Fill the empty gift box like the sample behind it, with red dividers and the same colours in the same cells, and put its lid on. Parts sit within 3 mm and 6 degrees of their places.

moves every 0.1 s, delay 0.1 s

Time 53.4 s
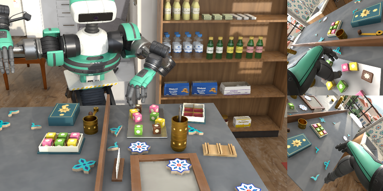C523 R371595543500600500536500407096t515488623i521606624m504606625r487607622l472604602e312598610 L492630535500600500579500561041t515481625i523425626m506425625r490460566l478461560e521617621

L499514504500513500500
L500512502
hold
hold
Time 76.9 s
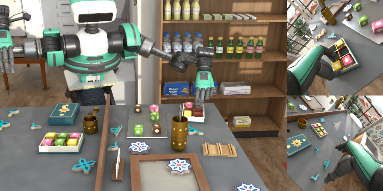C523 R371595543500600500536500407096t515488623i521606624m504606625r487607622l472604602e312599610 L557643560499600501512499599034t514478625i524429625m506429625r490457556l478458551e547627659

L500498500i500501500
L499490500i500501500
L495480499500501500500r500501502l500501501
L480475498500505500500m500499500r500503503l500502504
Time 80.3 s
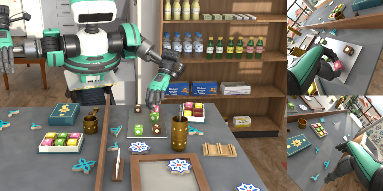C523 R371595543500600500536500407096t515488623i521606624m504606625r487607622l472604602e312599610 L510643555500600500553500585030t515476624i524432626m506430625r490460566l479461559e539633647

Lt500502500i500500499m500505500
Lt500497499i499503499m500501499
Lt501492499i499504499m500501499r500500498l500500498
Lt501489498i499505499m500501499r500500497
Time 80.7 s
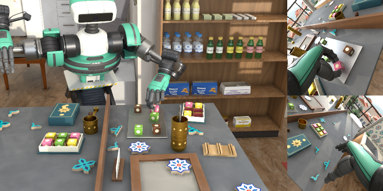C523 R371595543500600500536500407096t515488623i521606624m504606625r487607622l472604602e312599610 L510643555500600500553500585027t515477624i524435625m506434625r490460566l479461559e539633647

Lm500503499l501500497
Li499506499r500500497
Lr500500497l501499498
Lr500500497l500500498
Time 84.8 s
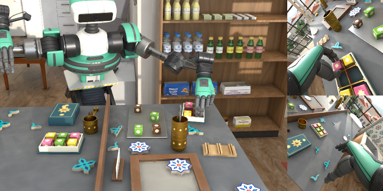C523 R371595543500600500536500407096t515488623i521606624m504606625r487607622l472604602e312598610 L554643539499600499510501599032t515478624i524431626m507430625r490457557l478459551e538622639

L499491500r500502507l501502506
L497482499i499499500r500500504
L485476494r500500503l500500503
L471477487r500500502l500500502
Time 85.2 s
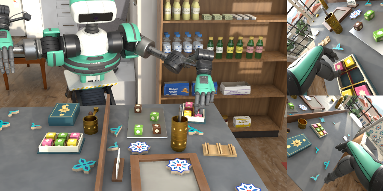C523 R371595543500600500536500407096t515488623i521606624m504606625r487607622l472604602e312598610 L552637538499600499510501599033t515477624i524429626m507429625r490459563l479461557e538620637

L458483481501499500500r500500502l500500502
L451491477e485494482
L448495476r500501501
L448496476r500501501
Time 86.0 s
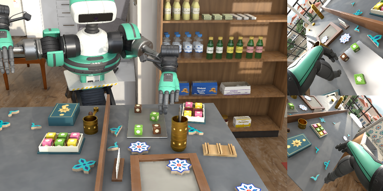C523 R371595543500600500536500407096t515488623i521606624m504606625r487607622l472604602e312599610 L512631519500600500508500600033t515477624i523429626m507429625r490460566l478461559e521614621

L451497477500499500500
L457499480
L471507487
L485512493
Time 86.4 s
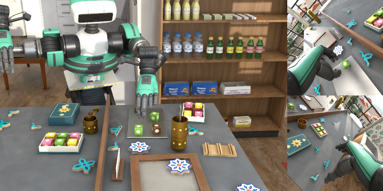C523 R371595543500600500536500407096t515488623i521606624m504606625r487607622l472604602e312599610 L496631511500600500507500600033t515477624i523429626m507429625r490460566l478461559e511610615

L496511498
hold
hold
hold
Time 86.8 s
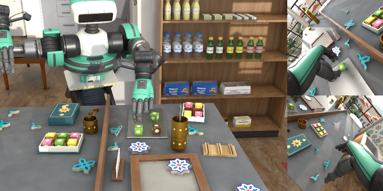C523 R371595543500600500536500407096t515488623i521606624m504606625r487607622l472604602e312599610 L494634510500600500507500600033t515477624i523429626m507429625r490460566l478461559e508612614

hold
hold
L501506500t500504500i500496500m500496500
L501512500
L501516500
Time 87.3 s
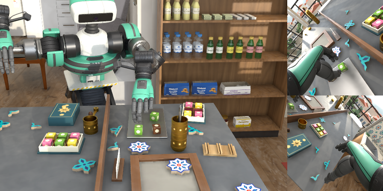C523 R371595543500600500536500407096t515488623i521606624m504606625r487607622l472604602e312599610 L494636510500600500507500600036t515479624i523427626m507427625r490460566l478461559e508613614

L501516500
L501514500
L500512500
L500507500
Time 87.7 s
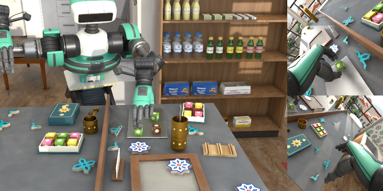C523 R371595543500600500536500407096t515488623i521606624m504606625r487607622l472604602e312599610 L494642510500600500507500600040t515481624i523425626m507425625r490460566l478461559e509616615

L500503500
hold
hold
Lt500496500i500504500m500503500
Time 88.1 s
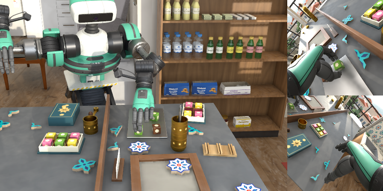C523 R371595543500600500536500407096t515488623i521606624m504606625r487607622l472604602e312599610 L494643510500600500507500600040t515481624i523425626m507425625r490460566l478461559e509617615

Lt500494500i500506500m500505500
Li500506500m500505500
Lt500496500i500506500m500505500
Lt500496500i500506500m500505500
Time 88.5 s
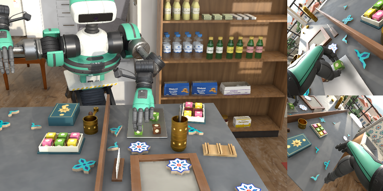C523 R371595543500600500536500407096t515488623i521606624m504606625r487607622l472604602e312599610 L494643510500600500507500600029t515475624i523432626m507431625r490460566l478461559e509617615

Lt500499500i500502500m500505500
Li500503500m500501500
Lt501494499i500504499m499502499r500500499
Lt501489497i499506498m499503498r500500497l501500498
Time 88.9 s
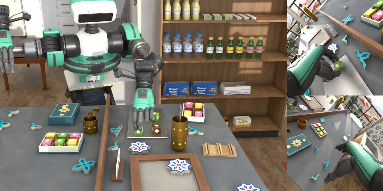C523 R371595543500600500536500407096t515488623i521606624m504606625r487607622l472604602e312599610 L494643510500600500507500600027t515476625i524434626m507433626r490460566l478461559e509617615

hold
Li499506499m500504499r500500497l501499497
Lr500500497
Lt501491499m500505499r500500497l500500498
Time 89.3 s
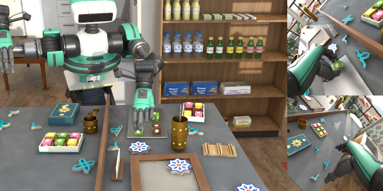C523 R371595543500600500536500407096t515488623i521606624m504606625r487607622l472604602e312599610 L494643510500600500507500600026t515474624i523434626m506433625r490460563l479460556e509617615

Li500507498r500500497l500500498
hold
L500498500t501490498i499506498m500504499r500499497l500499498
L500490500
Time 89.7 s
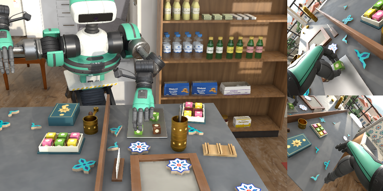C523 R371595543500600500536500407096t515488623i521606624m504606625r487607622l472604602e312599610 L494643510500600500507500600026t514475625i524435626m506434625r490460560l479460554e509617615

L500481501500499500500e501487499
L505471505500495500500r499499498l500499498
L512467511500490500500
L524475520500481500500
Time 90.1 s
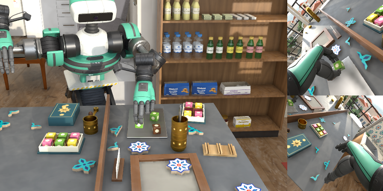C523 R371595543500600500536500407096t515488623i521606624m504606625r487607622l472604602e312598610 L496633512500600500501500600026t514475625i524435626m506434626r490458557l478458551e511612615

L534488528500473500500
L540498532501468500500
L540500533501467500500
L540500533501467500500
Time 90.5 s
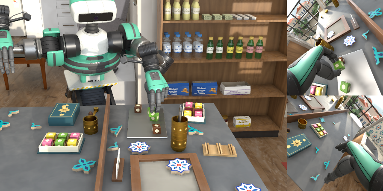C523 R371595543500600500536500407096t515488623i521606624m504606625r487607622l472604602e312598610 L511630524500600500460500592026t514475625i524435626m506434626r490458556l478458551e522616622

L540500533500466500500
L541500533500466500500e518502514
L541500533501467500500
L541500533501467500500
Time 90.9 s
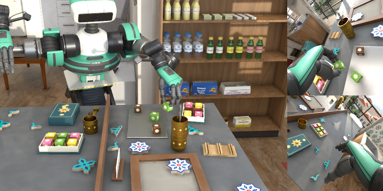C523 R371595543500600500536500407096t515488623i521606624m504606625r487607622l472604602e312598610 L525630536500600499427501568026t514475625i524435626m506434626r490458556l478458551e528618627

L540500533501467501500r500499499
L537501531501469500500
L534504527501472500500e511495510
L523510519501481500500e510496509
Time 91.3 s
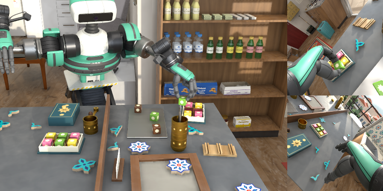C523 R371595543500600500536500407096t515488623i521606624m504606625r487607622l472604602e312598610 L541630549500600500405500530026t514475625i524435626m506434626r490457556l478458551e533619631

L512513510501490500500
L503511503
hold
L500500500
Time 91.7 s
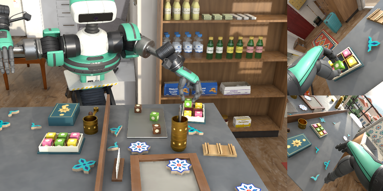C523 R371595543500600500536500407096t515488623i521606624m504606625r487607622l472604602e312599610 L545634552500600501401500517026t514475625i524435626m506434626r490457556l478458551e535619634

L500500501500500500500
hold
L501505499501498500500
L501511498501496500500
L500515498501496500500
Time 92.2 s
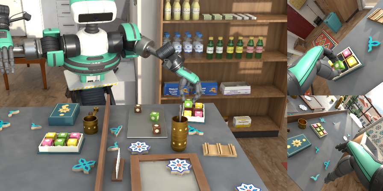C523 R371595543500600500536500407096t515488623i521606624m504606625r487607622l472604602e312598610 L546635553500600501401500516026t514475625i524435626m506434626r490457556l478458551e535619634

L500516499
L500514500
L501512501
hold
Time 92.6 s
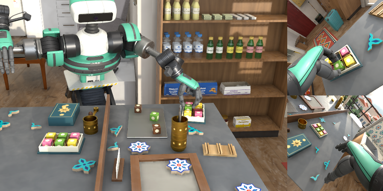C523 R371595543500600500536500407096t515488623i521606624m504606625r487607622l472604602e312599610 L546642552500600502401500512026t514475625i524435626m506434626r490457556l478458551e534622634

L500502500
hold
hold
hold
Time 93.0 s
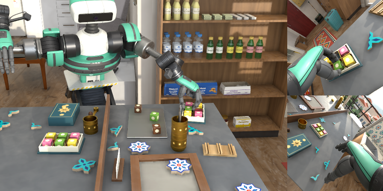C523 R371595543500600500536500407096t515488623i521606624m504606625r487607622l472604602e312598610 L546643552500600502401500512026t514475625i523435626m506434626r490457556l478458551e534623634

hold
Lt501492498i500504499m500503499
Lt500497500i500501500m500501500
Lt500501500i500499500m500499500
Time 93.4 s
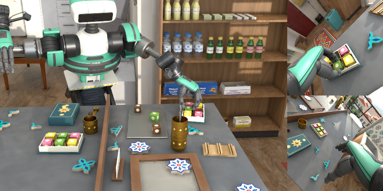C523 R371595543500600500536500407096t515488623i521606624m504606625r487607622l472604602e312599610 L546643552500600502401500512026t514475625i524435626m506434626r490457556l478458551e534623634

Lt500501500i500499500m500499500
Lt500502500i500498500m500498500
Lt500502500i500497500m500497500
Lt500503500i500496500m500497500
Lt500502500i500496500
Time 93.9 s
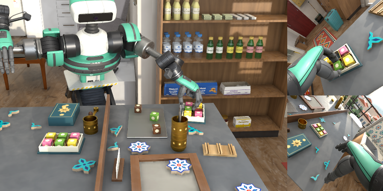C523 R371595543500600500536500407096t515488623i521606624m504606625r487607622l472604602e312599610 L546643552500600502401500512030t514478625i524433626m507431626r490457556l478458551e534623634

Lt500501500i500496500m500498500
Li500499500m500498500
L500499501
L500491500i500501500m500498500
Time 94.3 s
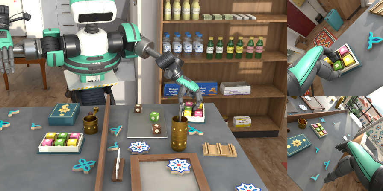C523 R371595543500600500536500407096t515488623i521606624m504606625r487607622l472604602e312599610 L546643552500600502401500512035t514479625i524429625m506430625r490457556l478458551e534623634

L498483499i499500500r500500501l500500501
L487476495500503500500t501499500i500499500m500501500r500500503l501502503e498483493
L475476492500505500500t501498500i500499500m500501500r500503505l501503504e498477491
L462480486499508500500i501500500r500502506l500501504e493480487
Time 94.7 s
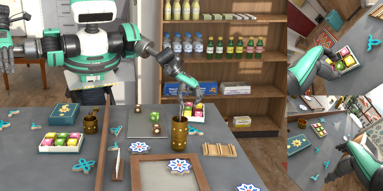C523 R371595543500600500536500407096t515488623i521606624m504606625r487607622l472604602e312598610 L544638551500600502401500514036t514479625i523429625m507428625r490458557l478459552e534619632

L454488483499510500500r500501503l500500503e486489483
L449492481499511500500r500500502l500500503e480494481
L450493481499510500500r500500502e478495481
L453495483499510500500
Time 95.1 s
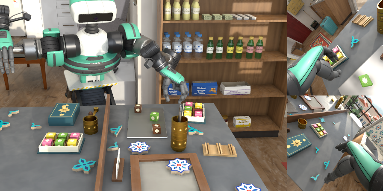C523 R371595543500600500536500407096t515488623i521606624m504606625r487607622l472604602e312598610 L524631544501600501404500528034t515478625i524429626m507429625r490460562l478460557e526613624

L459499485500508501500r500500502l501500502
L473506490500506501500r500500502
L487511495r500500502
L496510499
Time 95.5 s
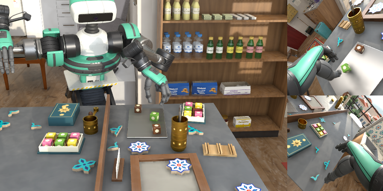C523 R371595543500600500536500407096t515488623i521606624m504606625r487607622l472604602e312599610 L510632538500600501407500538034t515478625i524429626m507429625r490460565l479461559e520614620

hold
hold
hold
L501506500t500503500i500496500m500496500
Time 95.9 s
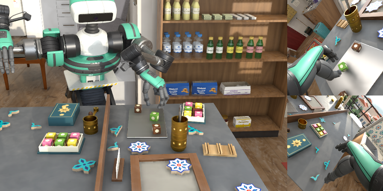C523 R371595543500600500536500407096t515488623i521606624m504606625r487607622l472604602e312599610 L509634538500600500407500538034t515478625i524429626m507429625r490460566l479460560e520614620

L501512500
L501516500
L500515500
L500514500
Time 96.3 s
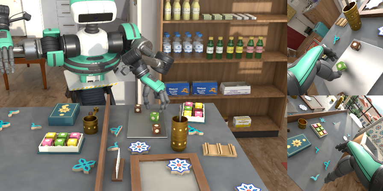C523 R371595543500600500536500407096t515488623i521606624m504606625r487607622l472604602e312599610 L510639538500600500407500538040t515480625i524425626m507425625r490460566l479460560e521616621

L500512500
L500508500
hold
L500499500499500500500
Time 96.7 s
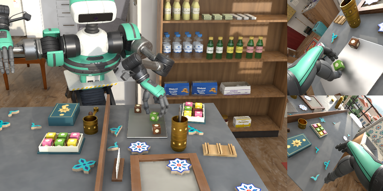C523 R371595543500600500536500407096t515488623i521606624m504606625r487607622l472604602e312599610 L510643538500600500407500538040t515481625i524425626m507425625r490460566l479460560e521619622

hold
hold
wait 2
Lt500493500i500506500m500505500
hold
